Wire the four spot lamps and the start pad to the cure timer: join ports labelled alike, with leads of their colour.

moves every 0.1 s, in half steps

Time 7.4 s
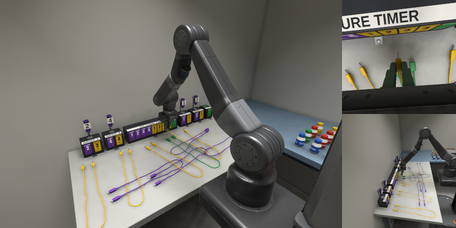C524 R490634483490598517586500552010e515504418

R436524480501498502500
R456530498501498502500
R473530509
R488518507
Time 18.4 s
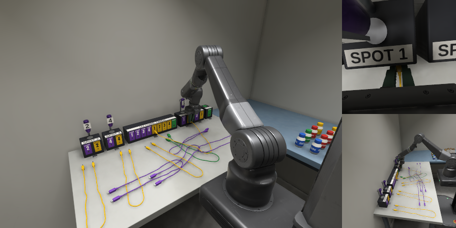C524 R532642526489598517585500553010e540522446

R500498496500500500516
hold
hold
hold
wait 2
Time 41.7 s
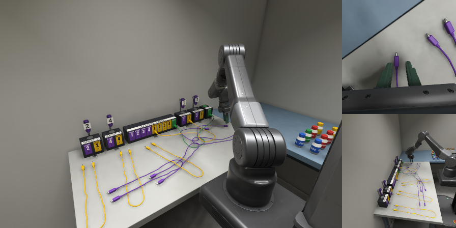C524 R594640518520598501504500400026e565522449

R499534507500512500500
R499532503500508500500
R499526498
R499518498
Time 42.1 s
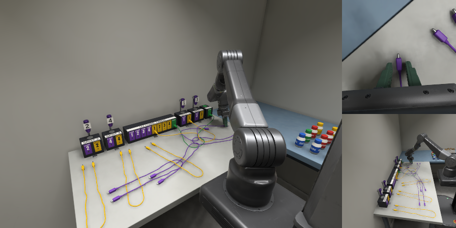C524 R594647519520598500498500400026e565528453

R499510496
hold
hold
R501496497500500500473
hold
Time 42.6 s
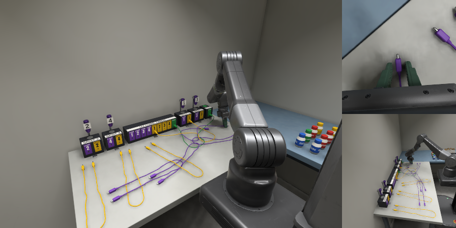C524 R594649519520598499498500400026e565529453

hold
R499498498
hold
hold
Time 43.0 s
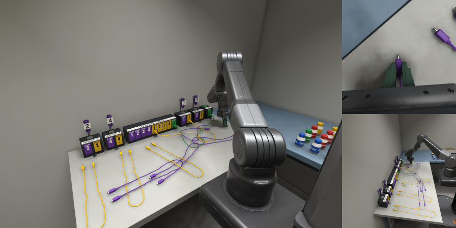C524 R594649519520598499498500400010e565529453

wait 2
R490476497500496500500
R479454496500490500500
R464442491500472500500
R451442490500454500500
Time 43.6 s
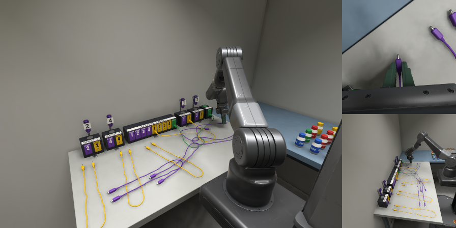C524 R590641519519598502509500400010e562523449

R442456489500446500500
R435474489500440500500
R435486487500438500500
R437494487500436500500
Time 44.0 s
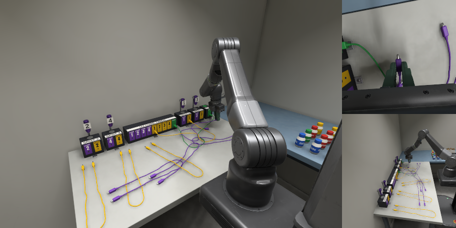C524 R576634517517598510551500414010e556514443

R438496486500436500500
R441498487500436500500
R441498487501434502500
R441498487501434502500
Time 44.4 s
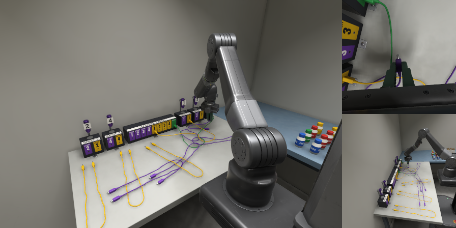C524 R563634514510598517586500449010e550511439

R441498487500434500500
R439498488500434500500
R438498486500434500500
R437498487500436500500
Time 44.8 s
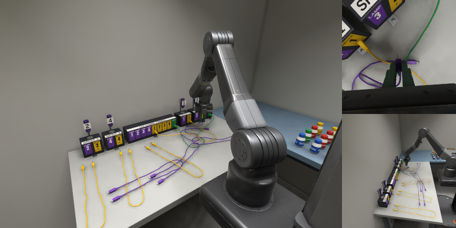C524 R549634512501598520600500498010e546509437

R432500486501438502500
R430502487501440502500
R429512494500444500500
R432522503500454500500
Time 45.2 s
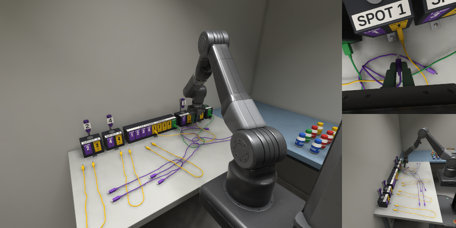C524 R534636510491598518591500542011e540510436

R449530512500474500500
R469530514500490500500
R487518510
R496504501
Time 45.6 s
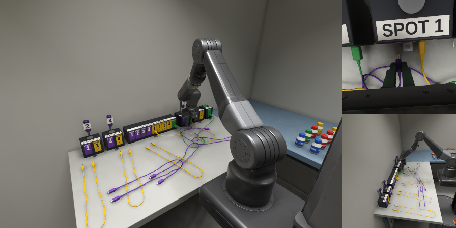C524 R526642513489598517585500553011e536515440

hold
hold
R495498509
R488498518
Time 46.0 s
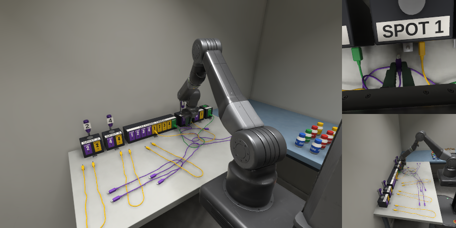C524 R525642514489598517585500553011e536516440

R484498524
R485500523
R488498518
R489496515
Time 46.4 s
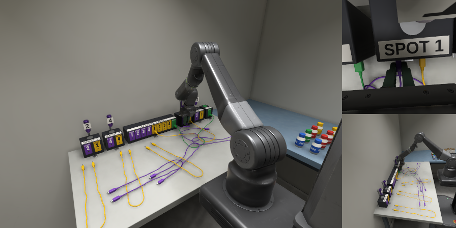C524 R522642518489598516585500553011e534519442

R488498518
R487498520
R488498518
hold
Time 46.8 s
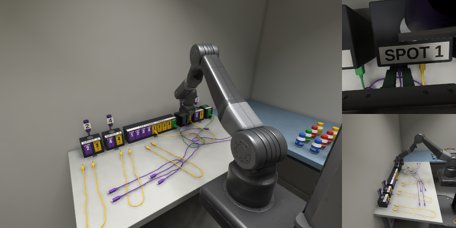C524 R522642519490598515585500553010e533521443

hold
R497498503
R502498495
hold
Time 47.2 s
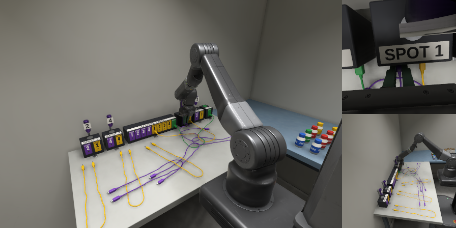C524 R522642519489598517585500553010e534520443

R501498493
hold
hold
R501498497500500500500
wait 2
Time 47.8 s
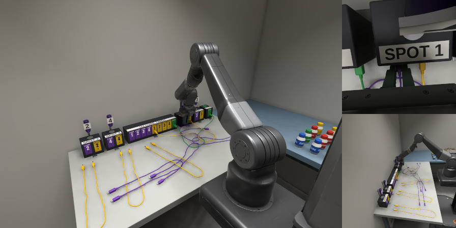C524 R522642519489598517585500553010e534519442

hold
R499498498
hold
hold
R501498497
R501498497500500500516
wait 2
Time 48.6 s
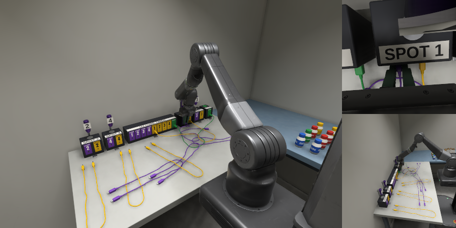C524 R522642519489598517585500553023e534520442

hold
R503494497
R514476486
R526462479500506500500
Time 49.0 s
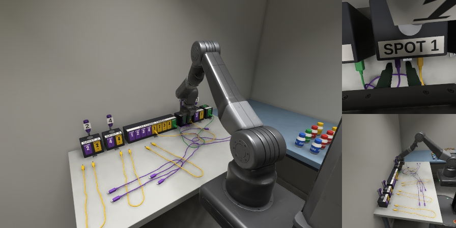C524 R524639518489598517585500552026e535518441

R535464480500524500500
R538478483500544500500
R540488486500560500500
R539494489500570500500
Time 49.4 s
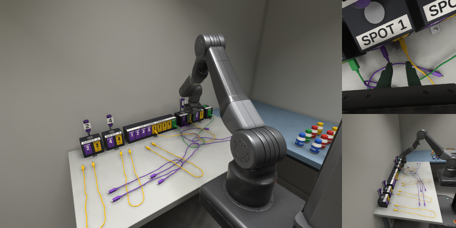C524 R532634514496598520598500518026e538511437

R535498490500574500500
R533500491500574500500
R531502492500574500500
R529502493500574500500
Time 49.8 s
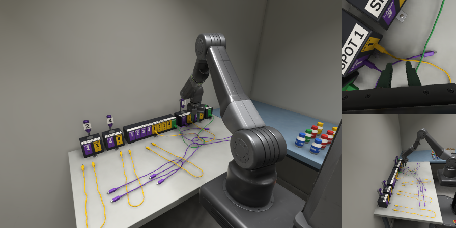C524 R540635513507598519593501462026e539511437

R529502493499574498500
R531502492499576498500
R530504494500576500500
R530504494501574502500
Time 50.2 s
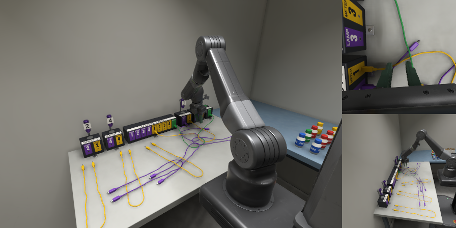C524 R546636512516598511557500418026e539513439

R531504492500574500500
R533504491500574500500
R535506490500572500500
R535508490500566500500
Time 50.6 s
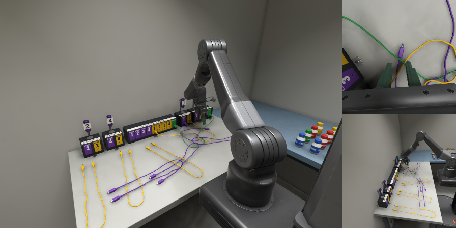C524 R554637510519598501505500400026e542516442

R531508492500550500500
R524506495502532499500
R513500495502516499500
R503498497
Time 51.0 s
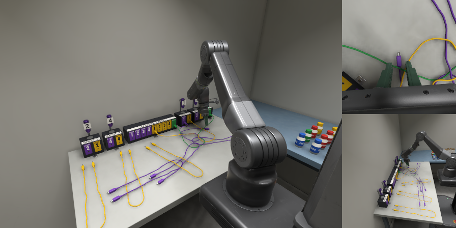C524 R558639510519598497484500401026e545518444

hold
hold
R511508496500502500489
R521520494500506500500
R519528494
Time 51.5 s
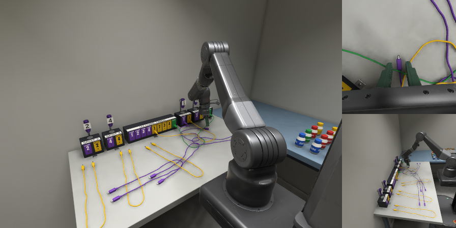C524 R561641509519598497482500402026e546519445

R509532496
R503528497
R496520500
R483510500
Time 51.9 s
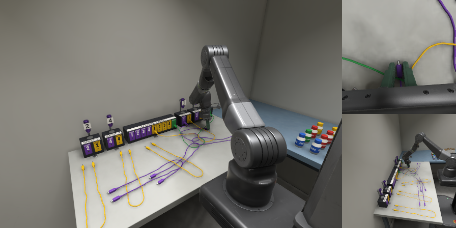C524 R561647509519598496481500402015e546523448

R475502501
R483498500
hold
R499498498
R499498498500500500484
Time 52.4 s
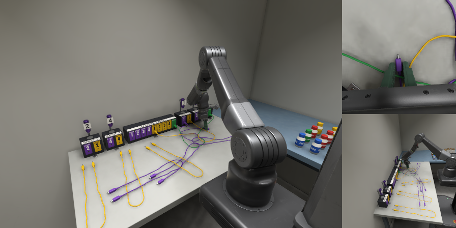C524 R558648510519598496481500402015e544523448

hold
hold
hold
hold
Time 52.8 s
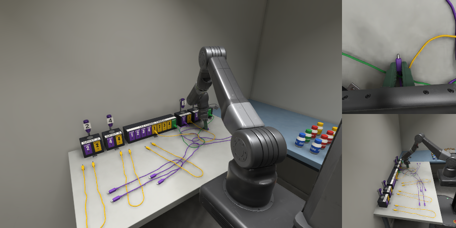C524 R558648510519598496481500402011e544524448

hold
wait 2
R491476495
R478454489500496500500
R462444481500484500500
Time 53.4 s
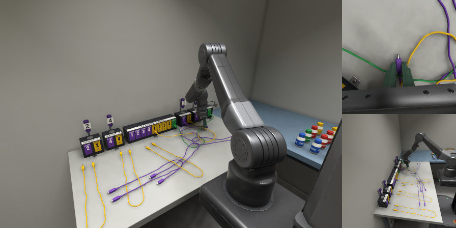C524 R555642508519598497484500401011e543520445

R449446475500474500500
R435458468500468500500
R424474461500462500500
R419488459500456500500
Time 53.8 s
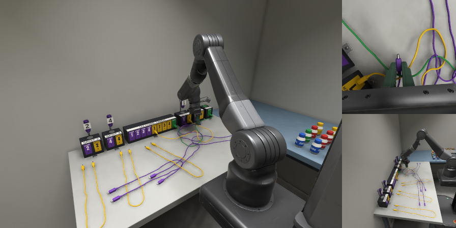C524 R540634501520598503511500401011e536511437

R419496459498454501500
R421498458499452503500
R422498460501450502500
R422498462500448500500
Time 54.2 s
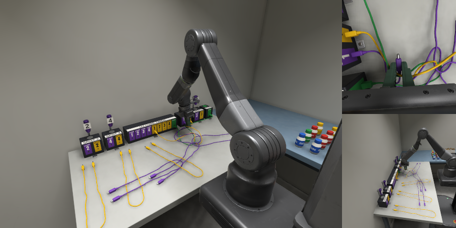C524 R523634493518598510547500412011e527507429

R422498462498448501500
R424498461499448503500
R424498461499446503500
R424498459499446503500
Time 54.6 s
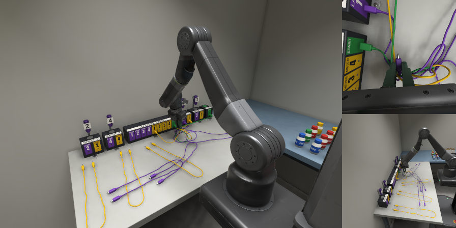C524 R508634487514598517577500437010e519505422

R418498455497446503500
R407496445494444507500
R406494447494442507500
R408498448494444507500
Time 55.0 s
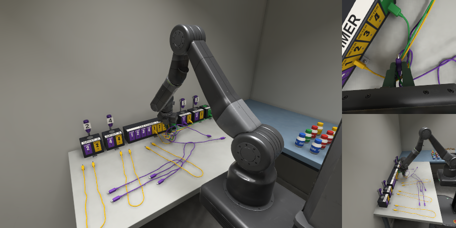C524 R490634478506598520597499474011e512504416

R412494453496446506500
R424498461497450503500
R422500460496452501500
R413500455496452501500
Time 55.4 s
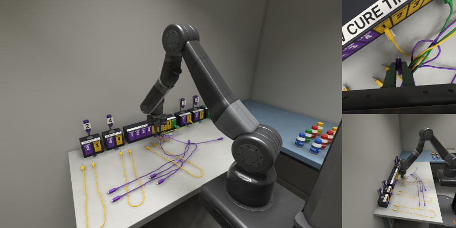C524 R474634470499598520599499513010e506504410

R405498452497452503500
R414498457499456503500
R418500462499460503500
R422510471500466500500
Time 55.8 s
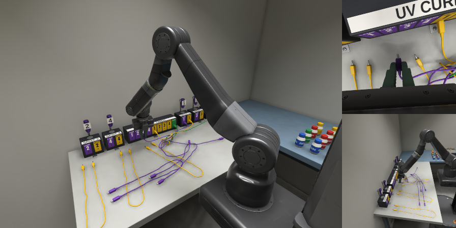C524 R454634460491598517590500544010e499506404

R427520484500472500500
R446528500501484502500
R470528512
R487518510
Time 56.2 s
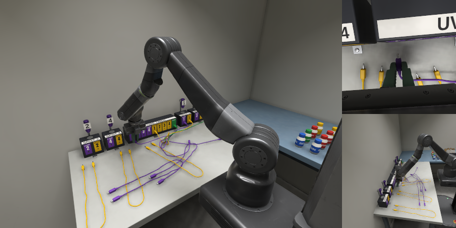C524 R443641461489598517585500553010e492514405

hold
hold
hold
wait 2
R503498501
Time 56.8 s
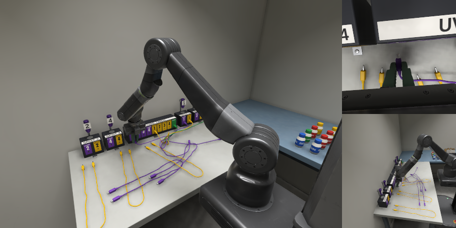C524 R443641461489598517585500553010e491515405

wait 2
R504498499
hold
R502498499
R500498500
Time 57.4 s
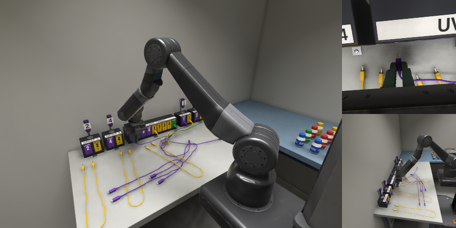C524 R444641461489598517585500553010e491515405

R497498508
R491498516
R487498522
R484498526
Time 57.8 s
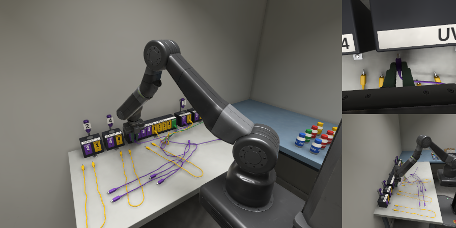C524 R442641465489598517585500553010e491517407

R487500522
R490498517
R490498519
R487498522
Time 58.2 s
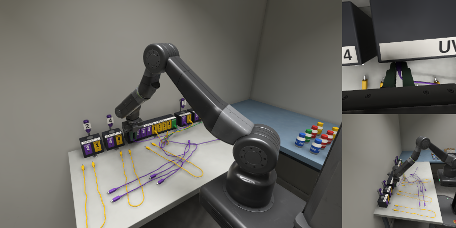C524 R440641467490598515585500553010e489519409

R487498522
hold
hold
R498498505
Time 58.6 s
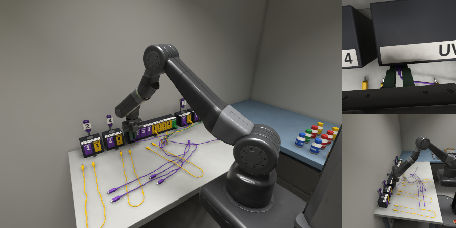C524 R439641468490598515585500553010e489520409

R503498497
R505498496
R505498496
hold
hold
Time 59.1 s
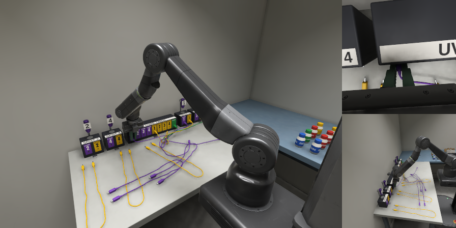C524 R439641468489598517585500553010e490519408

R505498496499500498516
hold
hold
R504496499
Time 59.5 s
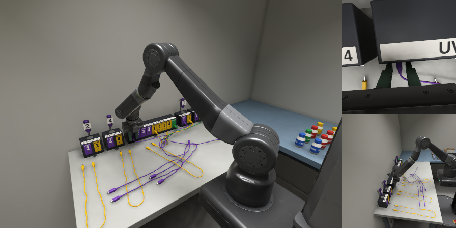C524 R440641467490598517585500553026e490519408

R504488494
R507474484
R508468467501502502500
R503472449501506502500
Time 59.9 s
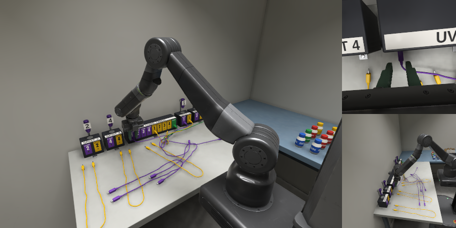C524 R441636462489598517586500552026e492514405

R496486435500512500500
R490506426500518500500
R490516431500518500500
R493516449500512500500
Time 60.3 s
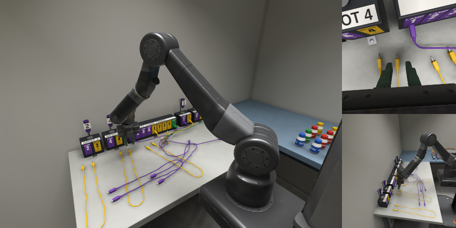C524 R438637449491598518591500542026e489511396

R497512471
R502504488
R503500497
hold
hold
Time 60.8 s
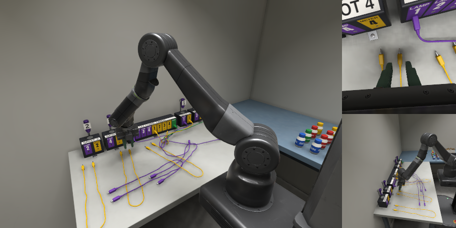C524 R438639445492598518591500540026e488511394

R501516504500504500500
R503532507500508500500
R503536507500506500500
R501530504
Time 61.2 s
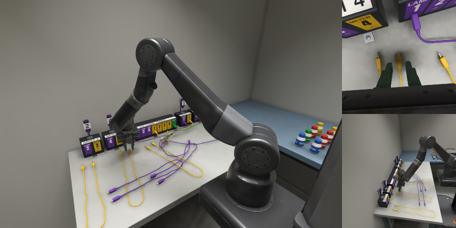C524 R438644446493598519593500537026e486515396

R502522499
R502516499
R502508499
hold
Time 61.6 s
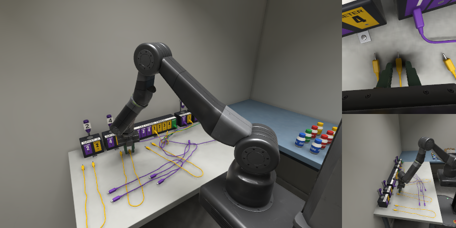C524 R438649446493598519593500537026e484518397

hold
R502498499500500500473
hold
hold
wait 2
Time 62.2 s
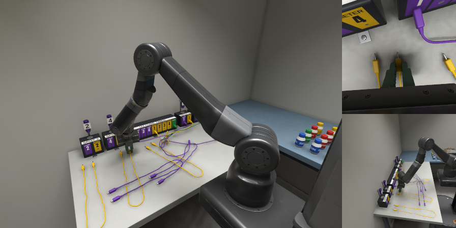C524 R438649446493598519593500537011e484518397

hold
hold
hold
R497476497
R486454493
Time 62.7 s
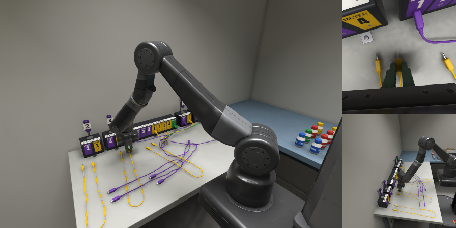C524 R437647446493598519593500537010e484517397

R468442485500496500500
R452442478500490500500
R439454472500488500500
R432474465500488500500
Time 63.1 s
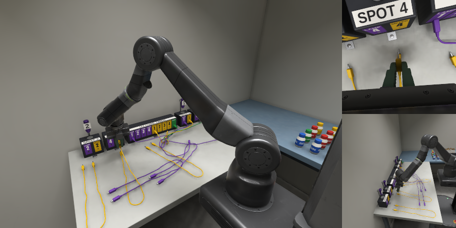C524 R425635441492598518590500543010e485513391

R422490460500486500500
R415500459501484502500
R420512472501488502500
R432522486499492503500
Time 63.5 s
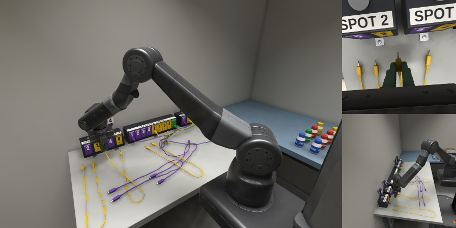C524 R407636434490598518586499552010e477521386

R453530501
R475530512
R491518510
hold
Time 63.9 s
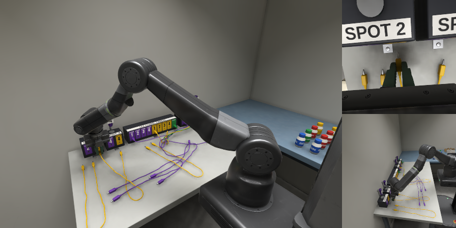C524 R401642435489598517585500553010e472529387

hold
hold
hold
R496498510502500499500
R488496520503500501500
